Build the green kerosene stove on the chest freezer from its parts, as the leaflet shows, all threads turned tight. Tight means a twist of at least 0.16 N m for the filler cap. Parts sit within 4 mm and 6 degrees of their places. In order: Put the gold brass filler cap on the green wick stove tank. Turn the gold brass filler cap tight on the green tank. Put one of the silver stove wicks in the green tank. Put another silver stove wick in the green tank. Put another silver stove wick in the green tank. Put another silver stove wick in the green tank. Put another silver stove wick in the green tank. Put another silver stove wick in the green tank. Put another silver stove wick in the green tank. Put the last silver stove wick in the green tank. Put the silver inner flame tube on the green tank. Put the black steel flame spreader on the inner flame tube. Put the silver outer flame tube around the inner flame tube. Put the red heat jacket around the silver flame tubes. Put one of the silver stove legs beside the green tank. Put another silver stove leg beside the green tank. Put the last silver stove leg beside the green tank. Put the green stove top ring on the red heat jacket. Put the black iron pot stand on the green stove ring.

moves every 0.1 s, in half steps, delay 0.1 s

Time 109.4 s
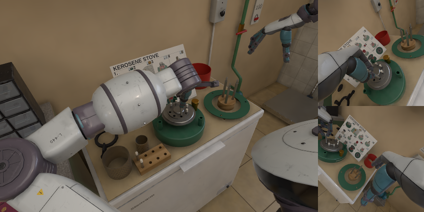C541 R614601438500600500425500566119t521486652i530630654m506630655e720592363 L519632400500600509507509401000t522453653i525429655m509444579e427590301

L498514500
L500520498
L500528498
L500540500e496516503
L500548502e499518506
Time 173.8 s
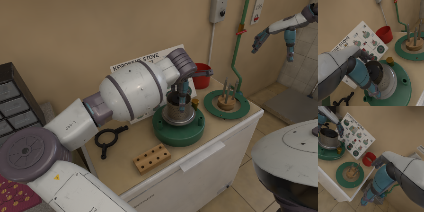C541 R619602440501600502426500567119t521486652i530630654m506630655e722595362 L517634410500600500511500401118t521512652i534372654m509373655e431593311

R527504508502504500500e509512491
R527504508502504498500e509516493
R530506510e507512493
R532506512502502498500e509518493
R532506512502504498500e509518493
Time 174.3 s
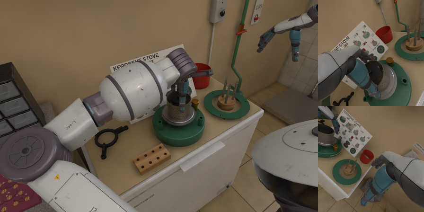C541 R627603442501600503428499570119t521486652i530630654m506630655e724599360 L517634410500600500511500401118t521512652i534373655m509373655e431593311

R532506512502504498500e507518495
R532508514504504497500e507520495
R532510514e507522495
R532510514502502498500e506522497
R532510514502502498500e506520497
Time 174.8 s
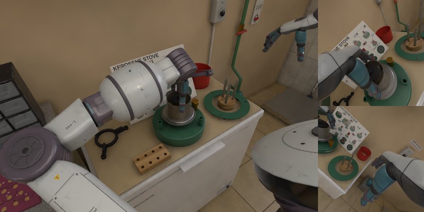C541 R635605446502600505430498572119t521486652i530630654m506630655e726605359 L517634410500600500511500401118t521512652i534373655m509373655e431593311

R528512512502502498500e504520499
R526512513502502498500e502520502
R526516515501502496500e501522504
R524514515501502496500e501520504
R522514515501502496500e501526506
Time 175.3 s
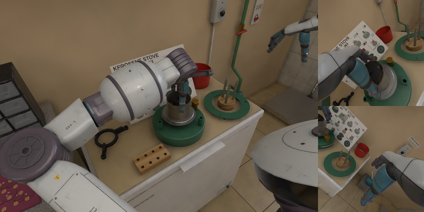C541 R642608449504600506432498573119t521486652i530630654m506630655e727611359 L517634410500600500511500401118t521512652i534373655m509373655e431593311

R518512514e499524508
R516514514501500496500e497524510
R514512516e496522513
R510512517501498496500e492524519
R506510517501498496500e490524519
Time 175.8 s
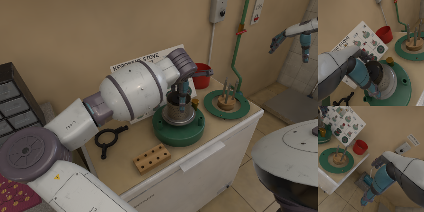C541 R646611453507600507432499573119t521486652i530630654m506630655e727616361 L517634410500600500511500401118t521512652i534373655m509373655e431593311

R502508516501498496500e489522522
R498504514e487524524
R492496513500498500500e483522526
R483490510500496502500
R475482511499496504500
